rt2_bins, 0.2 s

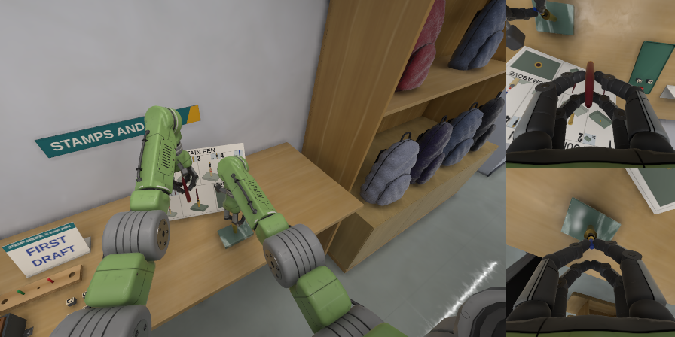R 603 -26 125, 0 -1 -100, 75 -66 0, 1, tips 18 -7 147, 18 10 147, -18 5 146, -18 -6 146. L 670 152 262, 0 0 -100, -43 90 0, 8, tips 18 11 146, 18 -14 146, -18 -6 146, -18 4 146. Base. Camera 119 -12 797, 75 -11 -66, -15 -99 0

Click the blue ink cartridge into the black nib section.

0 128 128 127 128 128 128 255 128 128 128 128 128 128 128 128 128 128 128 128 128 128 128 128 128 128 255 128 128 128 128 128 128 128 128 128 128 128 128 128 128 128
